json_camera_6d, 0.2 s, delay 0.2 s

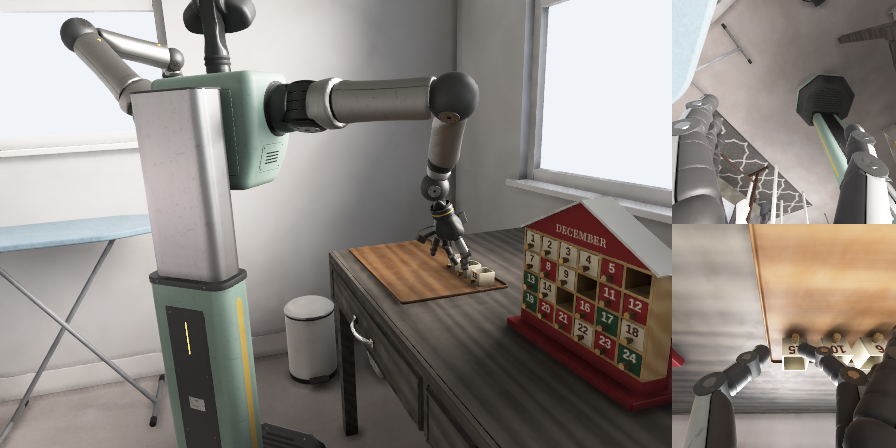R 346 107 1295, 37 88 31, -31 -20 93, 29, tips 0 -24 145, 23 103 129, 0 22 147, -23 98 133. L -551 -272 1653, 5 97 24, 91 5 -41, 126, tips 0 76 145, 23 -74 147, 0 -74 147, -23 -74 147. Base. Camera 1303, -5 -97 -24
{"right": {"position": [0.346, 0.107, 1.295], "rotation": [-0.876, 0.438, -0.202, -0.312, -0.196, 0.930], "gripper": 0.029, "thumb": [0.000, -0.024, 0.145], "index": [0.023, 0.103, 0.129], "middle": [0.000, 0.022, 0.147], "ring": [-0.023, 0.098, 0.133]}, "left": {"position": [-0.551, -0.272, 1.653], "rotation": [0.405, -0.240, 0.882, 0.913, 0.050, -0.405], "gripper": 0.126, "thumb": [0.000, 0.076, 0.145], "index": [0.023, -0.074, 0.147], "middle": [0.000, -0.074, 0.147], "ring": [-0.023, -0.074, 0.147]}, "base": [0.000, 0.000, 0.000]}

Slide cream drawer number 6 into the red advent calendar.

{"right": {"position": [0.348, 0.078, 1.391], "rotation": [-0.914, 0.359, -0.188, -0.273, -0.203, 0.940], "gripper": 0.029, "thumb": [0.000, -0.024, 0.145], "index": [0.023, 0.102, 0.129], "middle": [0.000, 0.022, 0.147], "ring": [-0.023, 0.102, 0.129]}, "left": {"position": [-0.551, -0.272, 1.652], "rotation": [0.405, -0.241, 0.882, 0.913, 0.050, -0.405], "gripper": 0.126, "thumb": [0.000, 0.076, 0.145], "index": [0.023, -0.074, 0.147], "middle": [0.000, -0.074, 0.147], "ring": [-0.023, -0.074, 0.147]}, "base": [0.000, 0.000, 0.000]}
